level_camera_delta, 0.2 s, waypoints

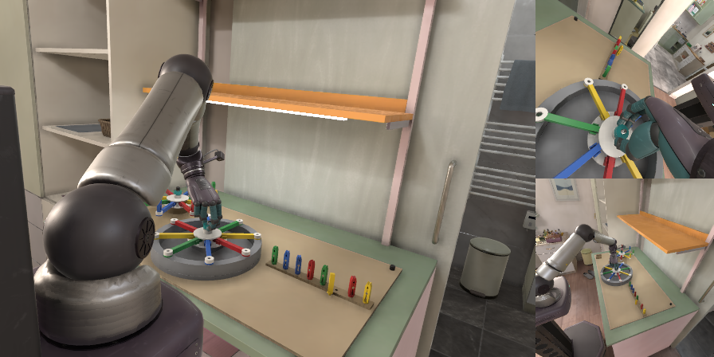R -137 390 908, 0 100 6, 65 5 -76, 18, tips 15 28 124, 25 61 125, 7 62 125, -10 43 56, -22 42 51. Base. Camera 483, 2 26 97, 100 -8 0

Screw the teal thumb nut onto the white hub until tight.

R499500500502499501499t500498500i500502500m500502500r500500499l501500500 B500500500
